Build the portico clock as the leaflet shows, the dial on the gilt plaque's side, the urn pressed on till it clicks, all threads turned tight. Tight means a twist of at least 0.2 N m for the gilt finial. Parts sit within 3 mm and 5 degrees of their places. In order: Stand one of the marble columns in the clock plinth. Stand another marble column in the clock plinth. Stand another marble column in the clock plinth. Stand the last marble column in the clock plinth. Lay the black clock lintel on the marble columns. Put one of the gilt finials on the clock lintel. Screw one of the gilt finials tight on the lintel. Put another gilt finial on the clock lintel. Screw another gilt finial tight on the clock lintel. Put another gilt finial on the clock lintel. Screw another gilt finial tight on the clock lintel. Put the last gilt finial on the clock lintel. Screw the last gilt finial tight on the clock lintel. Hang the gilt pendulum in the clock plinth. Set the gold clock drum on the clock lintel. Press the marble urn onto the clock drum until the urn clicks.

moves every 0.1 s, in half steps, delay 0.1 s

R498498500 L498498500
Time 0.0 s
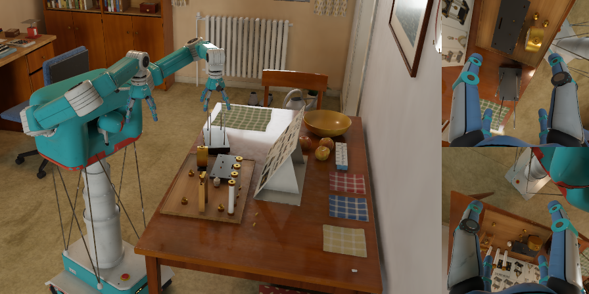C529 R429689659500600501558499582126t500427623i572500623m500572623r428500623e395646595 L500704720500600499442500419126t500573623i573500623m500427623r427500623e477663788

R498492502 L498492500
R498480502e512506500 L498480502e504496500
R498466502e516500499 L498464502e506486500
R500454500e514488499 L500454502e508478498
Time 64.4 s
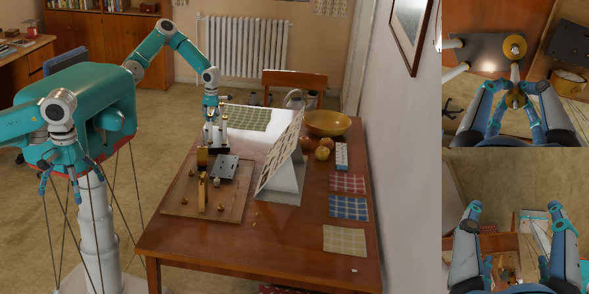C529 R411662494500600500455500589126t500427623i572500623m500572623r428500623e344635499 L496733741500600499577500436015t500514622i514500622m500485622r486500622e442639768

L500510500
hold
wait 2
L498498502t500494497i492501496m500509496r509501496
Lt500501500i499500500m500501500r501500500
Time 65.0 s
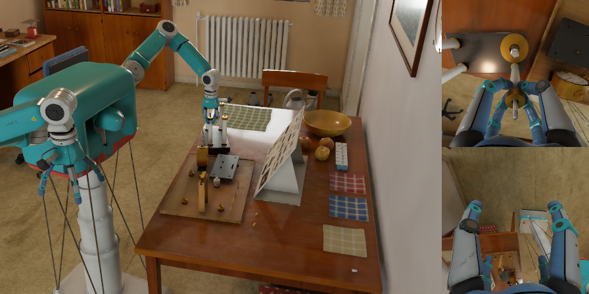C529 R411662494500600500455500589126t500427623i572500623m500572623r428500623e344635499 L496735741500600499577500436016t500515622i515500622m500485623r485500623e443639768

Lt500501500i501500500m500499500r499500500
Lt500502500i503500500m500497500r497500500
Lt500503500i504500500m500496500r496500500
Lt500508500i509500500m500491500r491500500
Lt500509500
hold
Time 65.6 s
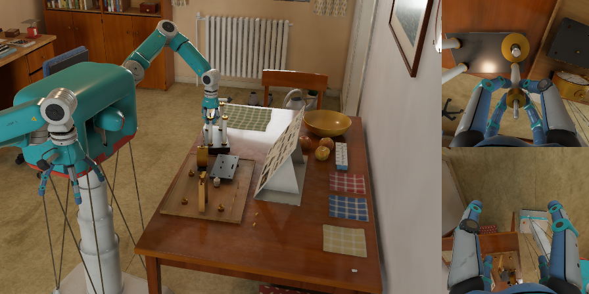C529 R412662494500600500455500589126t500427623i572500623m500572623r428500623e344636499 L496735741500600499577500436028t500520623i521500622m500479623r479500623e443639768

L500498500i503500501
Lt500501501
hold
Lr499500500
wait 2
L500474500
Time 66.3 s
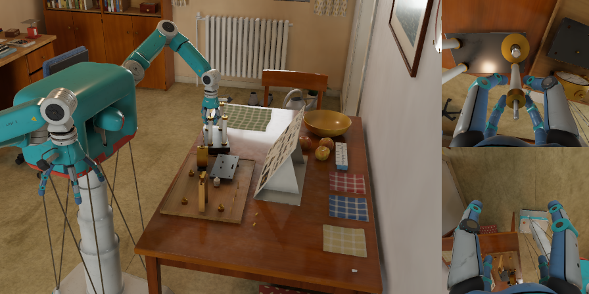C529 R412662494500600500455500589126t500427623i572500623m500572623r428500623e344636499 L496735741500600499577500436037t500526623i525500623m500475623r474500623e443639768

L500446500
L498426500
L500416498
L504408492500502502500
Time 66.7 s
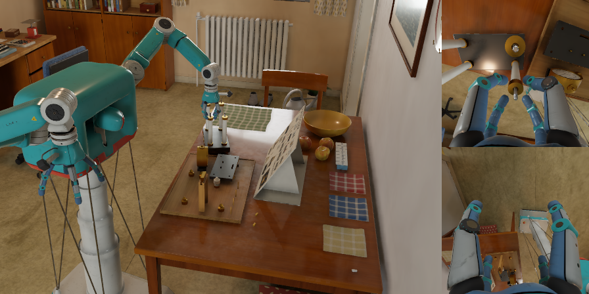C529 R411662494500600500455500589126t500427623i572500623m500572623r428500623e344635499 L496723741500600499577500436037t500526623i525500623m500475623r474500623e437634768

L507416478500504502500
L514474451500508500500
L521540425500512500500
L527574413500514500500
